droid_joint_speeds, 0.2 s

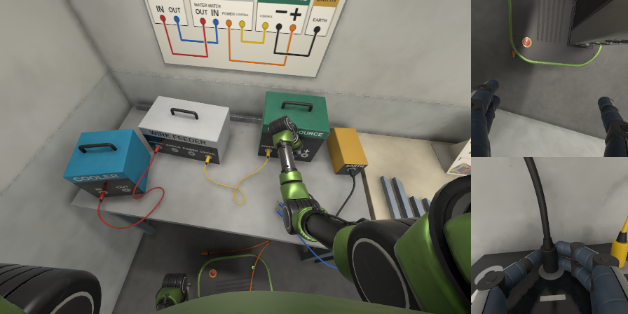R joints 3 19 81 -41 -102 -83, 581 -321 926, 8 -3 -100, 28 96 0, 15, tips 0 -16 144, 12 16 146, -12 16 146. L joints -11 -35 80 7 -85 8, 36 215 653, -2 0 -100, -100 0 2, 126, tips 0 75 145, 12 -74 147, -12 -74 147. Torso joints 730. Base. Head -7 57. Camera 101 -8 1722, 54 -6 -84, -12 -99 0

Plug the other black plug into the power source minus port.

[0.00, -0.19, 0.26, 0.00, 0.18, 0.14, 1.00, 0.000, 0.000, 0.000, 0.000, 0.000, 0.000, 0.000, 0.000, 0.000, 0.00, 0.00, 0.00, 0.00, 0.00, 0.00, 0.00, 0.000, 0.000, 0.000, 0.000, 0.000, 0.000, 0.000, 0.000, 0.000, 0.000, -0.002, 0.000, 0.00, 0.00, 0.00]
